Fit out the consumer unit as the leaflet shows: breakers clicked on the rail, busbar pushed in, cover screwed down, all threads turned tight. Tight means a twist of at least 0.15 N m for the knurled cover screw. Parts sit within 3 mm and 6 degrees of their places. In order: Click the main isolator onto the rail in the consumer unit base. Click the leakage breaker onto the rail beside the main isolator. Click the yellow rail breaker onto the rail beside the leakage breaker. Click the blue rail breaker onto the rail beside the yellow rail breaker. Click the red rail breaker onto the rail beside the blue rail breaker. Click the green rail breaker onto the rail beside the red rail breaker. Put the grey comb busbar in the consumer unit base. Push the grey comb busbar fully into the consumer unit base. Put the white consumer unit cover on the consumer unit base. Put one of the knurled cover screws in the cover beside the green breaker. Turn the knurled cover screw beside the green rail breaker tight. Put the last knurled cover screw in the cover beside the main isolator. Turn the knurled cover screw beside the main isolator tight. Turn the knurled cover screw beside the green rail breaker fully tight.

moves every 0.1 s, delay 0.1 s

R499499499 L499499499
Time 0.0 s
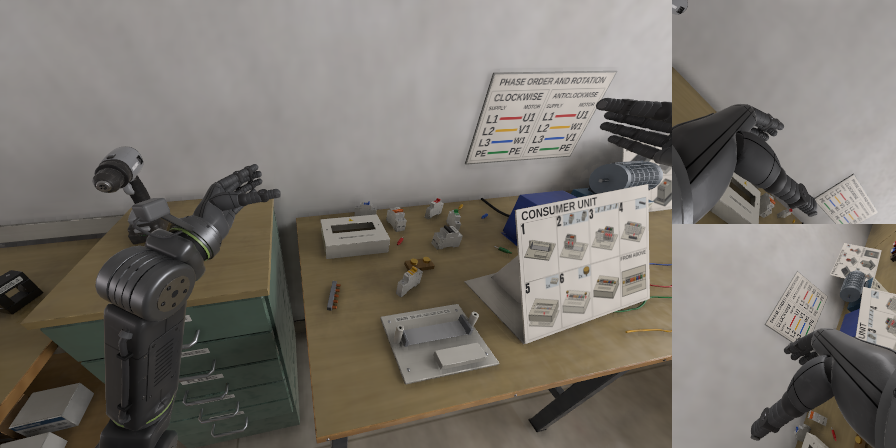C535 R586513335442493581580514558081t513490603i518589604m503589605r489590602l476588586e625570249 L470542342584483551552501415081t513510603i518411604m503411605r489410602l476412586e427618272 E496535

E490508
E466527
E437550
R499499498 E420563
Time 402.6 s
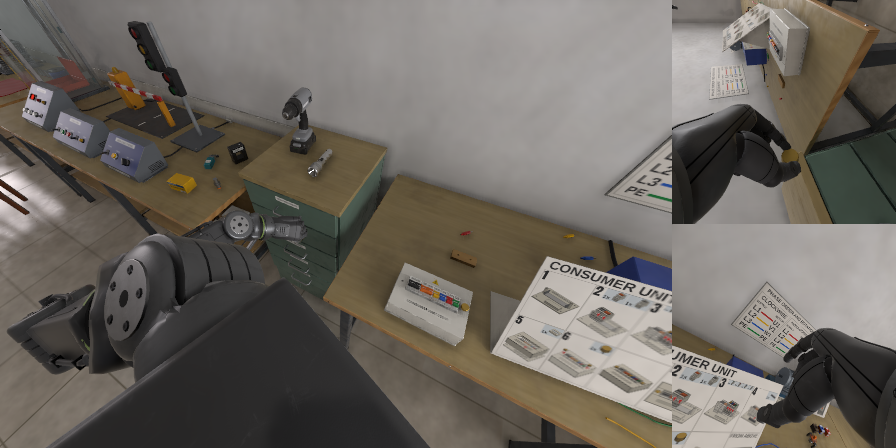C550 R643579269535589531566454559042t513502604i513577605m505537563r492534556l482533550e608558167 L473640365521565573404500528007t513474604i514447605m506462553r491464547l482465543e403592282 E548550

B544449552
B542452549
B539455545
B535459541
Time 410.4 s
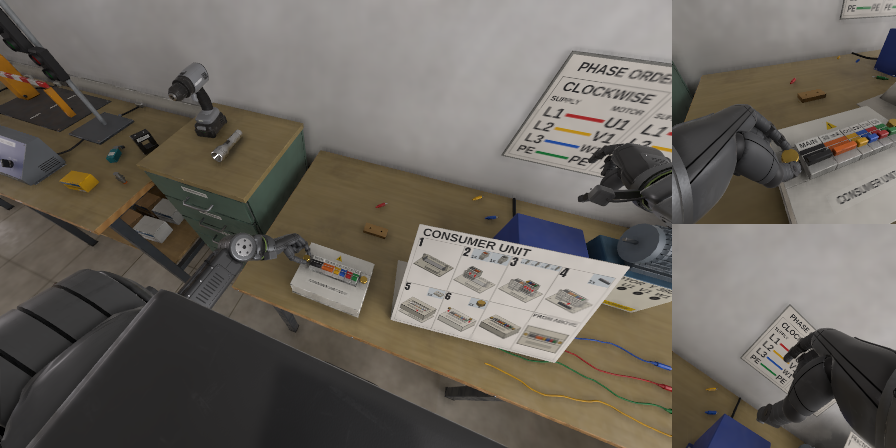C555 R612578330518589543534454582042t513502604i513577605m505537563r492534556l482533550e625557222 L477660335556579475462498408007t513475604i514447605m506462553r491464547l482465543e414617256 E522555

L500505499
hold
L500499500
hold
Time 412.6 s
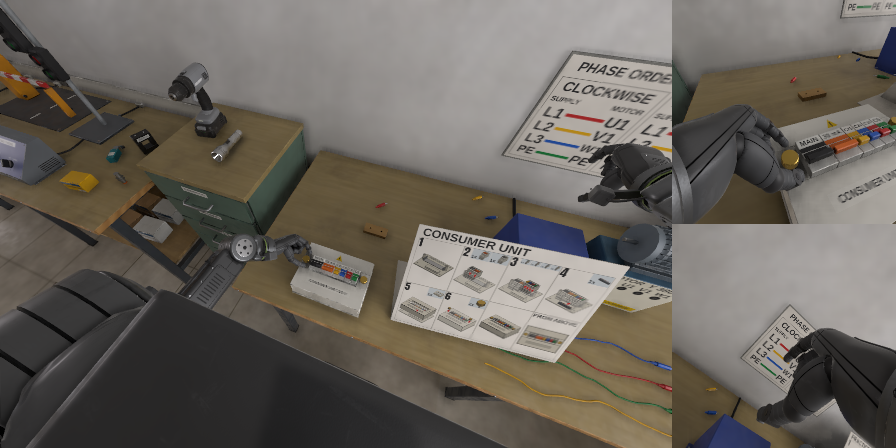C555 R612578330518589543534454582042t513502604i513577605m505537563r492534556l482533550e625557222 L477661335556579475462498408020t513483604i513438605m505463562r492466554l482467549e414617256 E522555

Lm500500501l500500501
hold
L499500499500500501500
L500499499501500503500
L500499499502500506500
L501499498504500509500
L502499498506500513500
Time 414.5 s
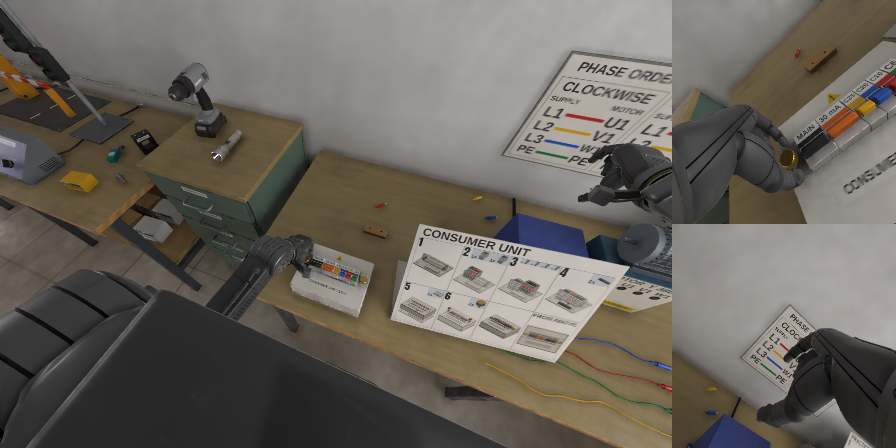C555 R612578330518589543534454582042t513502604i513577605m505537563r492534556l482533550e625557222 L478661334503600499462500407020t513484604i513438605m505463562r492466555l482467550e423621253 E522555

hold
hold
hold
Lt500495500i500505500
hold
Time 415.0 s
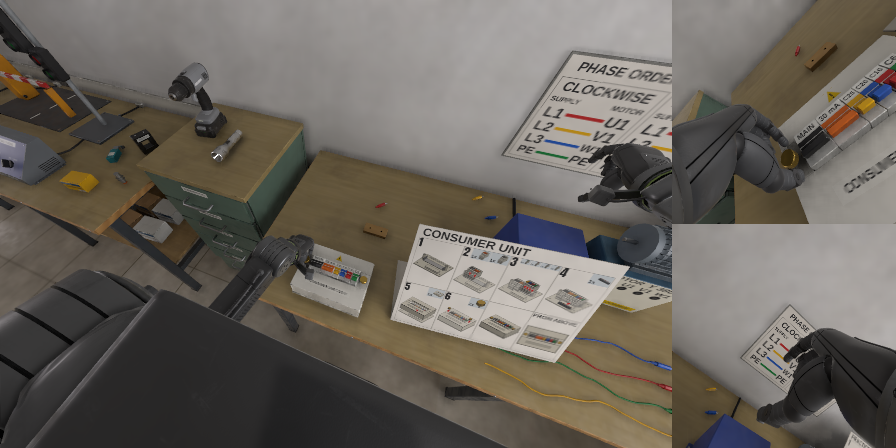C555 R612578330518589543534454582042t513502604i513577605m505537563r492534556l482533550e625557222 L478661334500600500462500407020t513484604i513438605m505463562r492466555l482467550e424621253 E522555

Li500505500
Lt500496500i500506500
Lt499496500i500505500
Lt499496500i500506500
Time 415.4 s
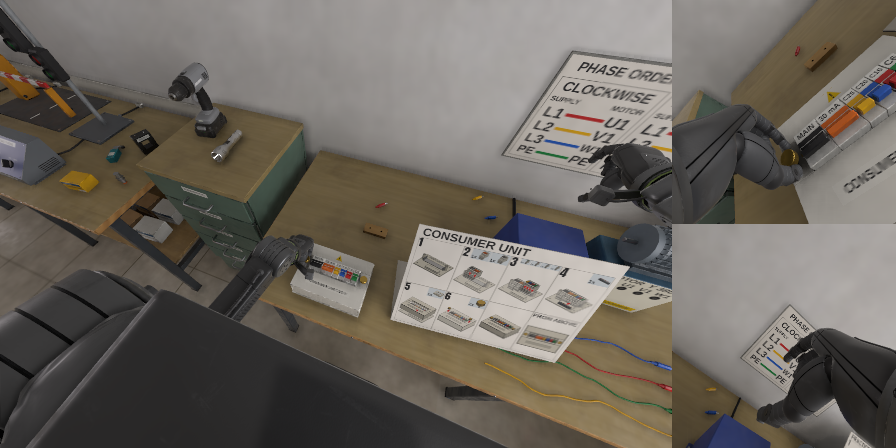C555 R612578330518589543534454582042t513502604i513577605m505537563r492534556l482533550e625557222 L478661334500600500462500407011t513478604i513445606m505463562r492466555l482467550e424621253 E522555

Lt499498500i500506500
Li500503499
Lt501494498i501507497m500500499r500500499l501500499
Lt501489497i502511496m500500497r500500497l501500498
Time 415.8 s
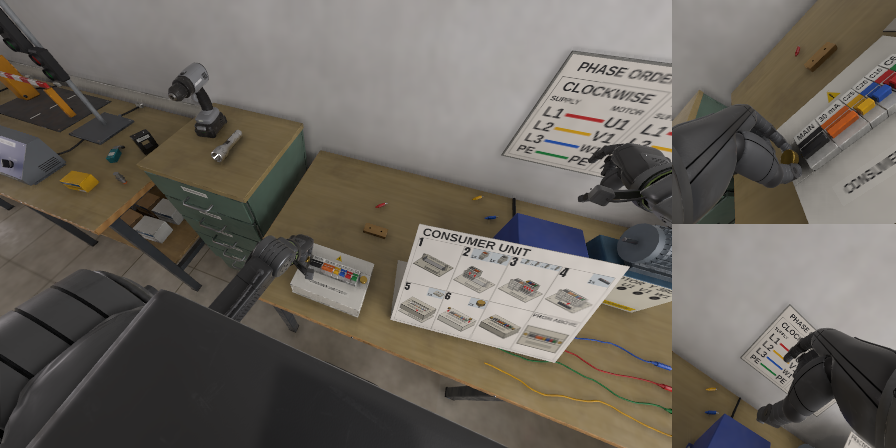C555 R612578330518589543534454582042t513502604i513577605m505537563r492534556l482533550e625557222 L478661334500600500462500407009t513477605i513448606m505463563r492466555l482467550e424621253 E522555

L499500499
Lm500500497l501500498
Lm500500497r500500498l500500498
Lr500500498
Lm500500497r500500498l500500498
hold
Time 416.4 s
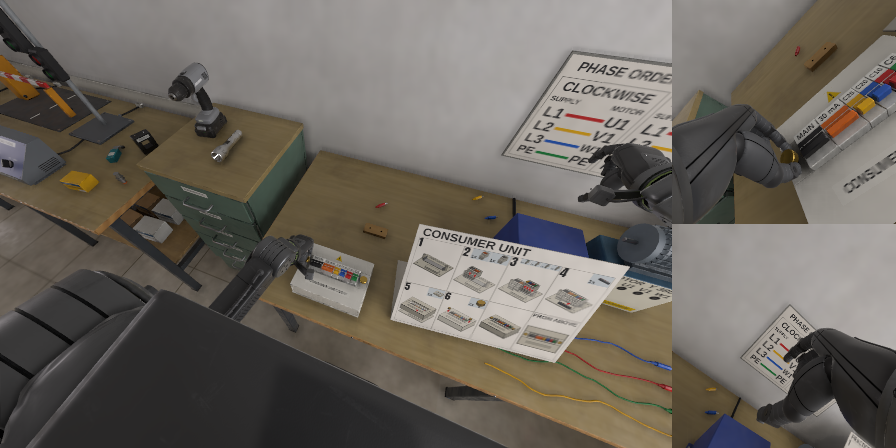C555 R612578330518589543534454582042t513502604i513577605m505537563r492534556l482533550e625557222 L478661334500600500462500407007t513476604i513448605m506463558r492466551l482467546e424621253 E522555

Lm500500497r500500498l500499498
hold
hold
Lm500499498r500499499l500499499
hold
hold
hold
Lr500499499l500500499
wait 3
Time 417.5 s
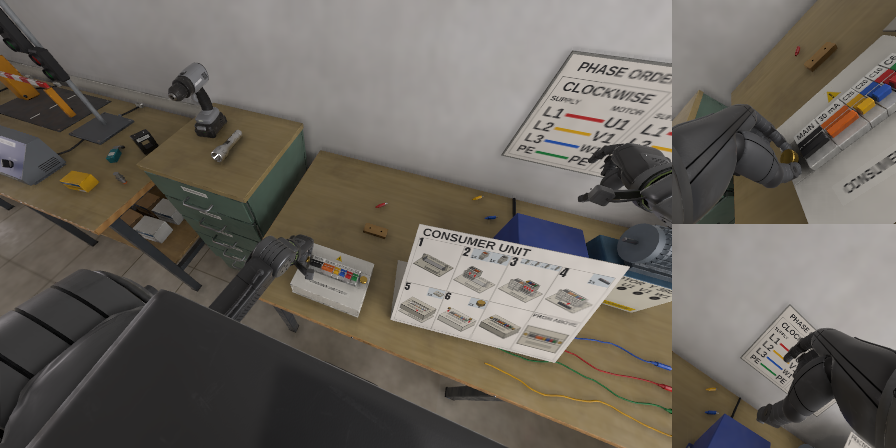C555 R612578330518589543534454582042t513502604i513577605m505537563r492534556l482533550e625557222 L478661334500600500462500407008t513476604i513448605m506462553r492465548l481465543e424621253 E522555

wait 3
Lt501493498i501507498m500500501r500500501l500500501
Lt500503500i500497500m500500502
Lt500505500i500495500r500501502l500501502
Lm500500502r500501502
Lt501503500i499498500m500500502
Lr500500502l501500501
Lt501499500i499501500m500500502
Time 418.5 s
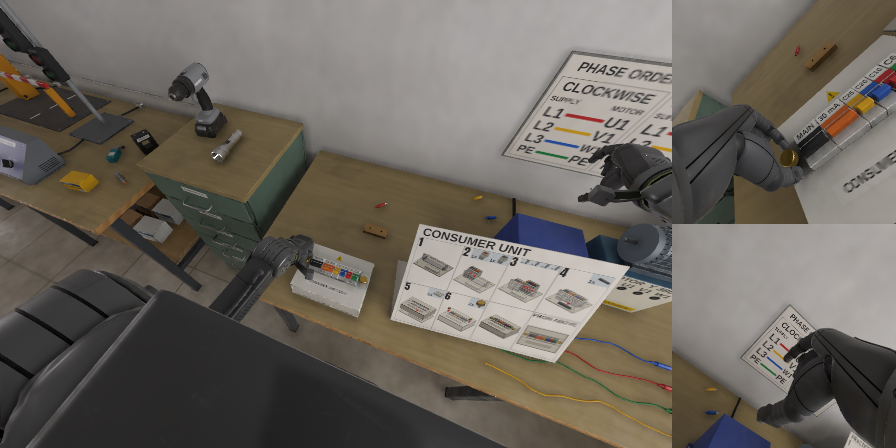C555 R612578330518589543534454582042t513502604i513577605m505537563r492534556l482533550e625557222 L478661334500600500462500407015t514480604i512443605m506462556r492466551l482466545e424621253 E522555

Lt501495499i501505499
Lt501489498i502511498r500500501l500500501
Lt500485497i502514497
Lt497488498i502513497m500500501
Lr500500501
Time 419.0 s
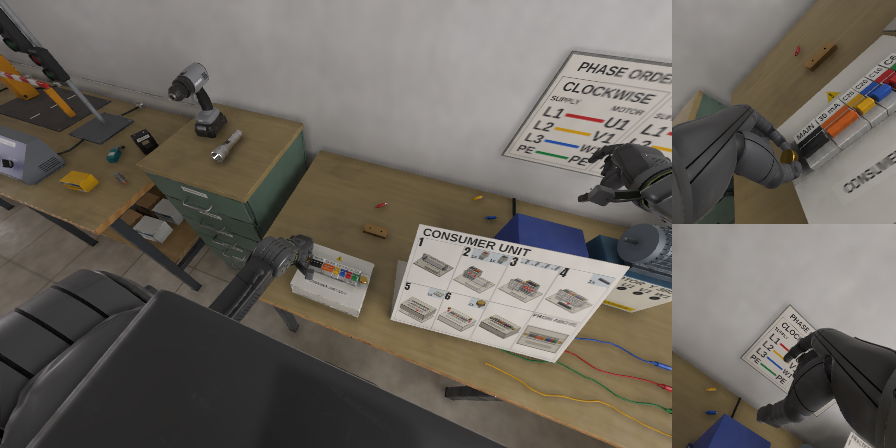C555 R612578330518589543534454582042t513502604i513577605m505537563r492534556l482533550e625557222 L478661334500600500462500407007t514475604i513448605m506462557r492466552l482466546e424621253 E522555

Lt497488497i503513496
L498500499t497487497
Li503513496l500500501
Lt498486497
